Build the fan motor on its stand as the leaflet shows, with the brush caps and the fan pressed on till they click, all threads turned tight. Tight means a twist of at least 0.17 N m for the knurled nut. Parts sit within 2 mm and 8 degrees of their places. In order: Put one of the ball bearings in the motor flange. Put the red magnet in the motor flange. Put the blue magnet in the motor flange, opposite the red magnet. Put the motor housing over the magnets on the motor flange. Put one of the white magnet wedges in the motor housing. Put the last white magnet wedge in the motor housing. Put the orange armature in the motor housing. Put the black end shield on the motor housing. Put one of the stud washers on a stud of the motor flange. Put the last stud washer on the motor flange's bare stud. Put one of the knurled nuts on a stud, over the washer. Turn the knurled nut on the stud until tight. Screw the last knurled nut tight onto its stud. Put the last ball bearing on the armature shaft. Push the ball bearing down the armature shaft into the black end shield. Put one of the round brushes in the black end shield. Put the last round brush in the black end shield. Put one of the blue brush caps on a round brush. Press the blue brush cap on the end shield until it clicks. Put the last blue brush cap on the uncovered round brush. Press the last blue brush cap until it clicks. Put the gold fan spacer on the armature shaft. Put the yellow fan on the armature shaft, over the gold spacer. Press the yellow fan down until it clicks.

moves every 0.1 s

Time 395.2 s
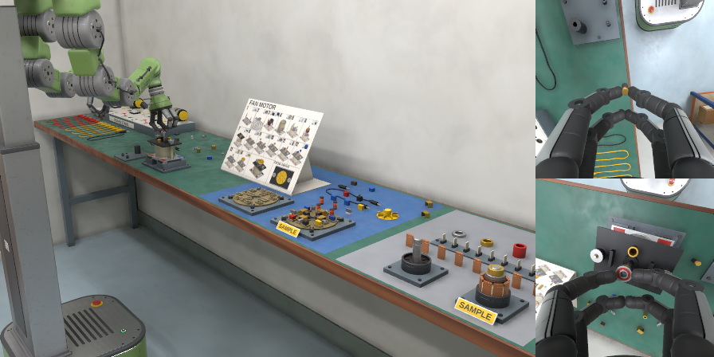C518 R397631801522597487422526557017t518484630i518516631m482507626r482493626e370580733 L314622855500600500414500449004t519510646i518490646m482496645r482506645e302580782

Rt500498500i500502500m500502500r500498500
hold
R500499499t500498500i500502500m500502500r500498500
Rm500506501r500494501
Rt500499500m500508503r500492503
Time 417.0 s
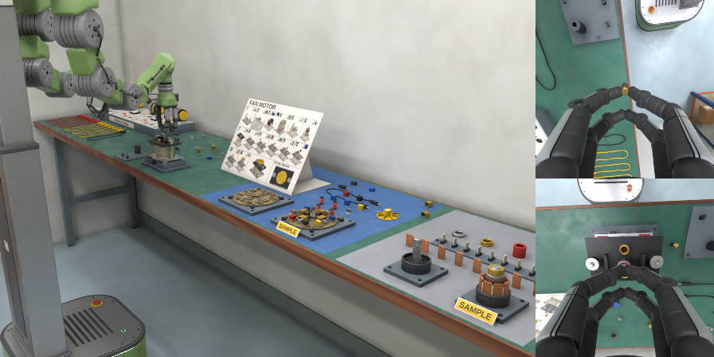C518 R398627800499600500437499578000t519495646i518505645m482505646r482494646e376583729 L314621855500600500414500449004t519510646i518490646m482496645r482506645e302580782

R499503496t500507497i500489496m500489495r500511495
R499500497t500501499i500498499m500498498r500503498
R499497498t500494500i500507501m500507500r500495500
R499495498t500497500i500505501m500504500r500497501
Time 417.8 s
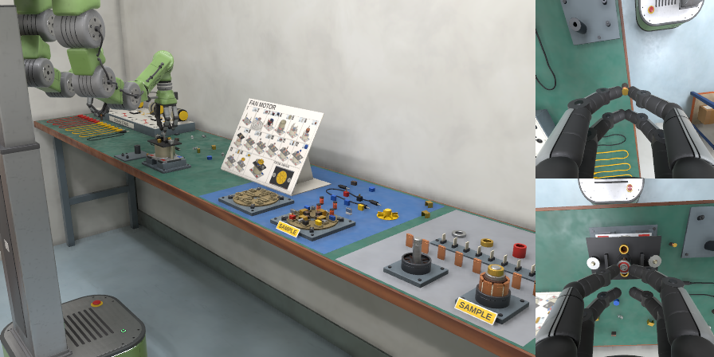C518 R397626800499600500437500578012t519486646i518514647m482514647r482486647e375583729 L314621855500600500414500449004t519510646i518490646m482496645r482506645e302580782

hold
hold
R500501498
R500503498
R500504499
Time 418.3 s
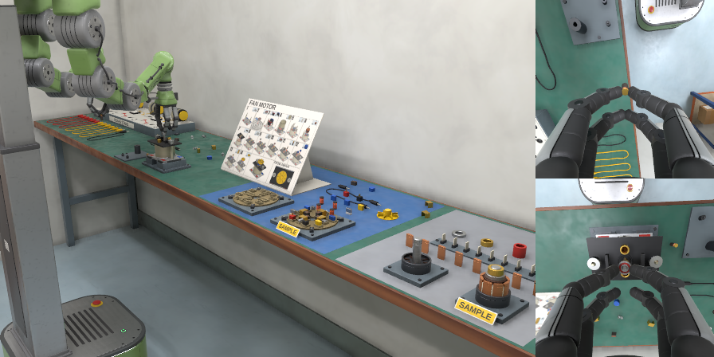C518 R398626800500600500437500578012t519486646i518514647m482515647r482486647e375583728 L314621855500600500414500449004t519510646i518490646m482496645r482506645e302580782

R500504499
R500504498
R500505498
R500506497
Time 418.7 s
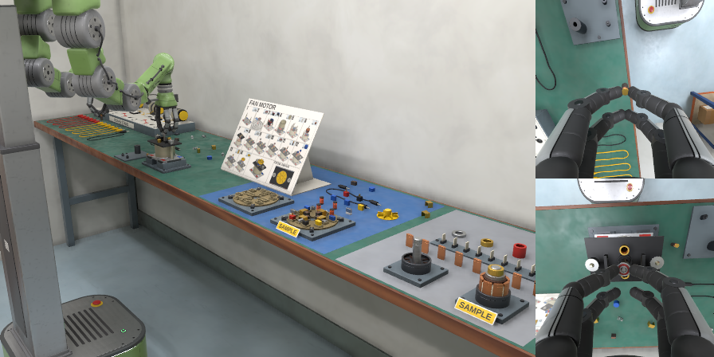C518 R398628800499600500437500578013t519486646i518514647m482515647r482486647e375584728 L314621855500600500414500449004t519510646i518490646m482496645r482506645e302580782

R501507497i500501500
R501509497
R500510497t500499501i500498499
R500508498i500496499
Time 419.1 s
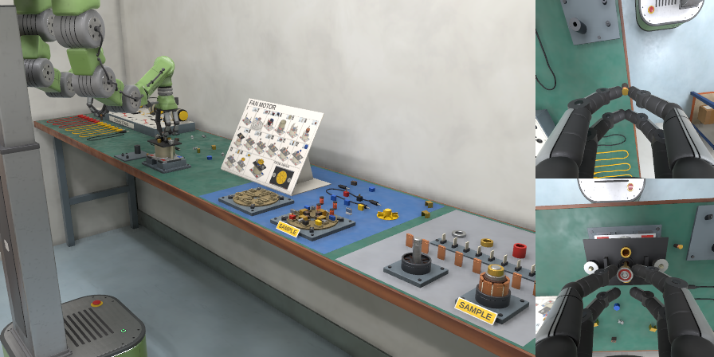C518 R398631799499600500437500578017t519484647i518517647m482515647r482486647e375585728 L314622855500600500414500449004t519510646i518490646m482496645r482506645e302580782

R500504498i500495499
R500501498t499502500
R500500498
Ri500497499
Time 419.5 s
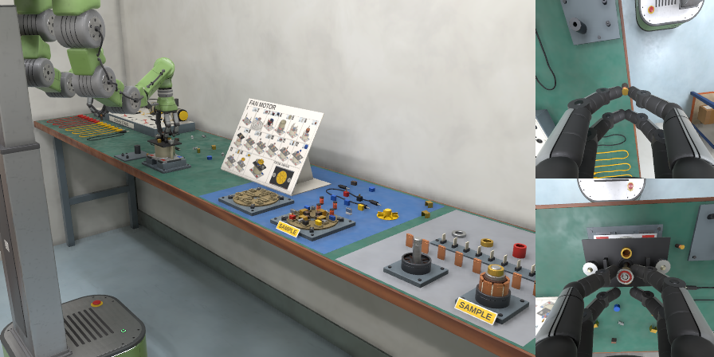C518 R398632799500600500437500578014t518485647i518515647m482515647r482486647e375586727 L314622855500600500414500449004t519510646i518490646m482496645r482506645e302580782

hold
Rt500499500i500499499m500502500r500498500
R500499500t500497499i500501499m500503500r500496500
R499499500t501498499i500500499m500501500r500498500
R499499500t501494499i500506499m500505500r500494500
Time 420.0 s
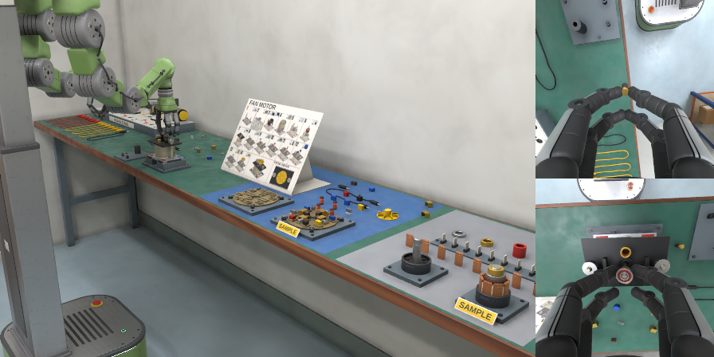C518 R398632800500600500437500578017t518483647i518516646m482517647r482483647e375585727 L314622855500600500414500449004t519510646i518490646m482496645r482506645e302580782

R499498500i500507500
R499497500i500507500
R499496499i500503501
R500494498i500500501
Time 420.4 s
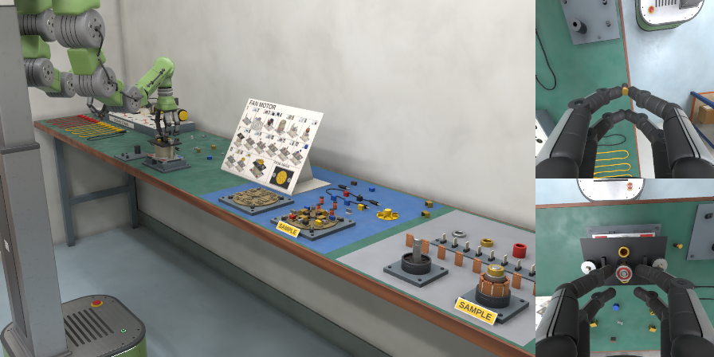C518 R398631800499600500437500578029t519478646i518523646m482521647r482479647e375585728 L314622855500600500414500449004t519510646i518490646m482496645r482506645e302580782

R500493498
R500493498i500499500
R500495499
R500497499
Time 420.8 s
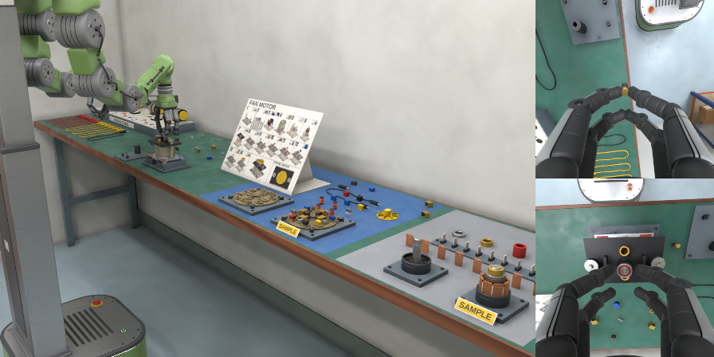C518 R398629800500600500437500578028t519478646i518522647m482521647r482478647e375584728 L314622855500600500414500449004t519510646i518490646m482496645r482506645e302580782

hold
hold
Rt500502501i500497500m500496500r500503500
Rt500507501i500495500m500494500r500505500
Rt500510501i500495500m500494500r500505500
